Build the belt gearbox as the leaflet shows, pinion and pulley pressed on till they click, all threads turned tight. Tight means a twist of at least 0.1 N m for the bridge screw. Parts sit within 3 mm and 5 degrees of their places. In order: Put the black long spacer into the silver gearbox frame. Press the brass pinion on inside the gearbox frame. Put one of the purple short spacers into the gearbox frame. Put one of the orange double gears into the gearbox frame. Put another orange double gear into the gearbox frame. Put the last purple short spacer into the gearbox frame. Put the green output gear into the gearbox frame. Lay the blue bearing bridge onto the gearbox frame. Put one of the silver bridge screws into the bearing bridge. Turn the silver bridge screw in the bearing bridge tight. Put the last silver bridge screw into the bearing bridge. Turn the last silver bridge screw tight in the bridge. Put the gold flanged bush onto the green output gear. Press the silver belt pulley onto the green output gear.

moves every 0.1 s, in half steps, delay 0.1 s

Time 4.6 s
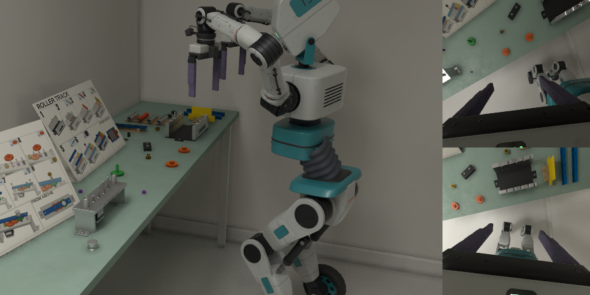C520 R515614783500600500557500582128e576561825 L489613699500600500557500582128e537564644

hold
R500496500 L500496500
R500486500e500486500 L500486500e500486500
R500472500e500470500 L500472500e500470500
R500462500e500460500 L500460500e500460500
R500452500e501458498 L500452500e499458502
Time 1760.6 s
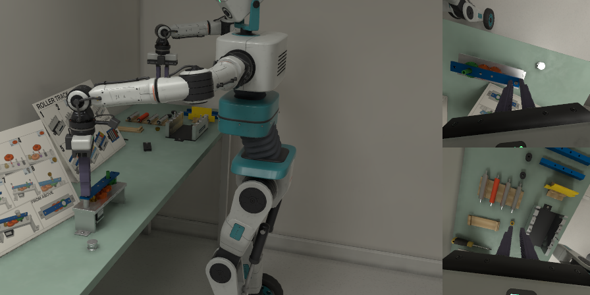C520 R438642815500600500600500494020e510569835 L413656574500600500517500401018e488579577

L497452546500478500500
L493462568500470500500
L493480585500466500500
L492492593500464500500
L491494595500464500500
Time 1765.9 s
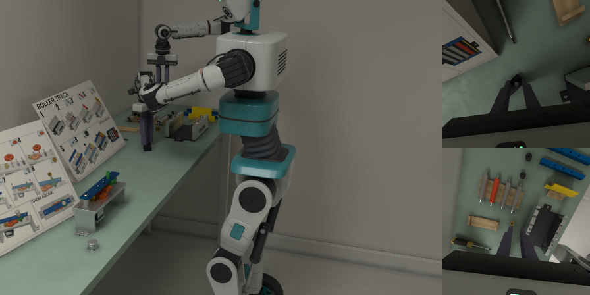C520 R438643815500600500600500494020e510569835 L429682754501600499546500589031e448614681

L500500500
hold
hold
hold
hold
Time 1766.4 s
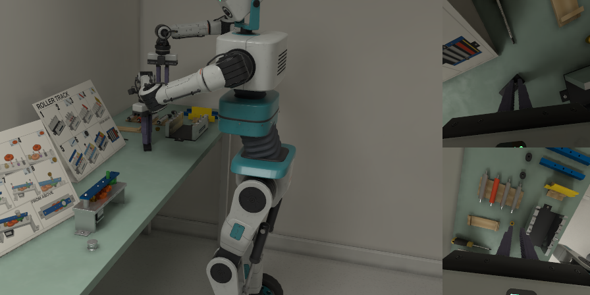C520 R438642815500600500600500494020e510569835 L429682754500600500546500589010e448614681

hold
L501482498
L501466492500496500500
L506462468500482500500
L511464444498470499500
L513466432498466499500
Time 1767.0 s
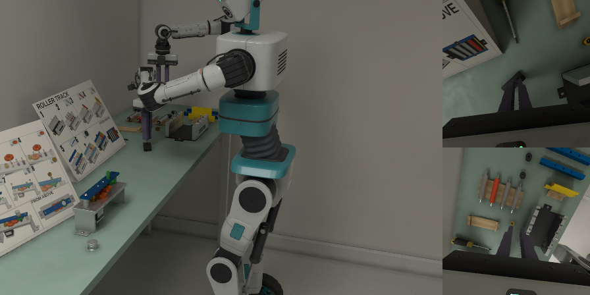C520 R438643815500600500600500494020e510569835 L430676751500600501540500592010e446613677

L515466429499464497500
L515468429499464497500e485498434
L515468429498464499500e480480434
L515466429498464499500e479466427
L515468429499464497500e481458428
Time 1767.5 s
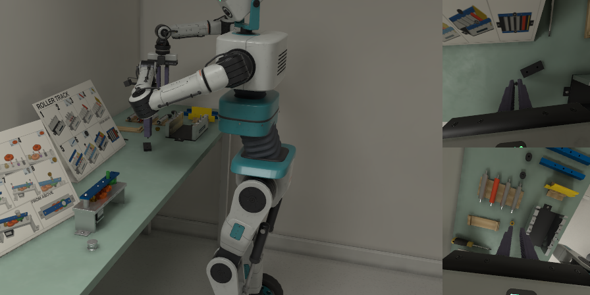C520 R438642815500600500600500494020e510569835 L434666731499600501507500600010e441614658

L515468429499464497500e484454430
L513468428499462497500e491454430
L513468428499462497500e499466431
L511470427499464497500e507480432
L507472426499464497500e509466426
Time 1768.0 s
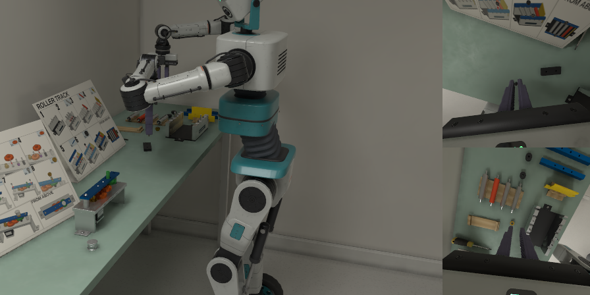C520 R438642815500600500600500494020e510569835 L438657711499600501472499596010e438603637

L505474425499464497500e513462428
L505476425498464499500e520476431
L504476424498464499500
L500478423498464499500
L495482423498464499500
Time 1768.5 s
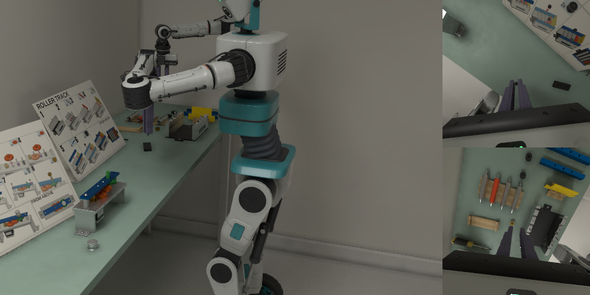C520 R438642815500600500600500494020e510569835 L439650690500600500441500581010e444596616

L493484424498464499500
L491486424498464499500
L489488423498464499500
L487490422500464500500
L485492423500464500500
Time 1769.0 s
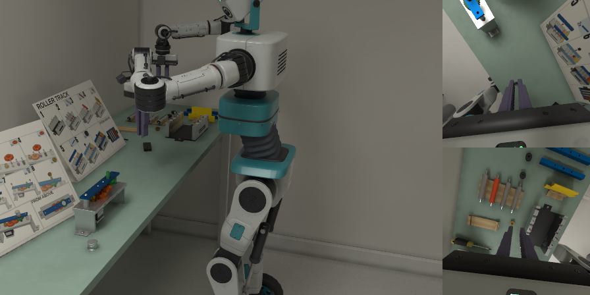C520 R438643815500600500600500494020e510569835 L437645669500600500416500555010e456591598

L480494424500464500500
L478496423498464499500
L478498425498466499500
L476500424498466499500
L476500424499464502500
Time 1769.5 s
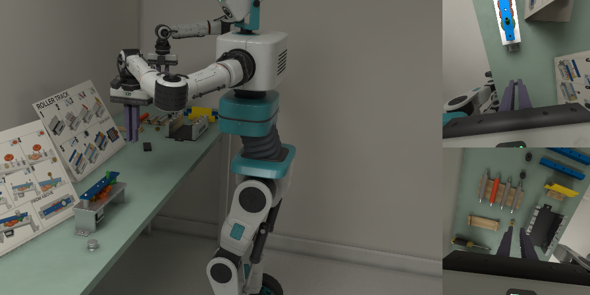C520 R438642815500600500600500494020e510569835 L432644647501600500403501523010e472587585

L476500424499464502500
L478502425498464499500
L478506425498464499500
L477512427499466502500
L481528443499472502500
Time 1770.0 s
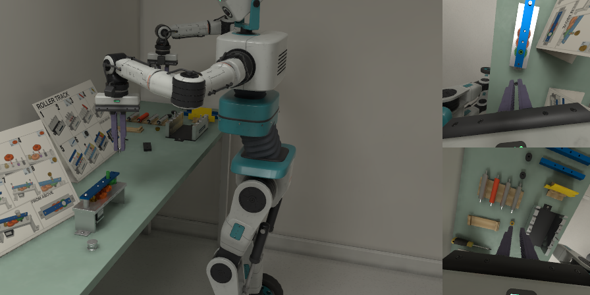C520 R438643815500600500600500494020e510569835 L426645626501600500401501488010e483583579

L488542463499478502500
L495540481
L498530495
L500516500
hold
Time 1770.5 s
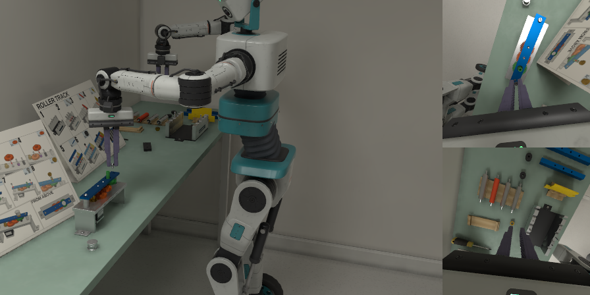C520 R438642815500600500600500494020e510569835 L423654617500600500404500472010e487582578

hold
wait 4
L504506500500498500500
L507510498
L504510500
L502508501
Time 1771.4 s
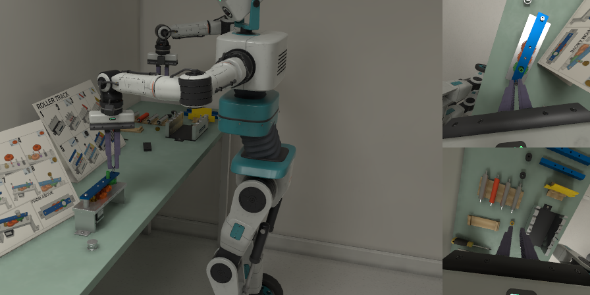C520 R438642815500600500600500494020e510569835 L424655617500600500404500471010e487582577

L502510501
L500512500
hold
L500502500
hold
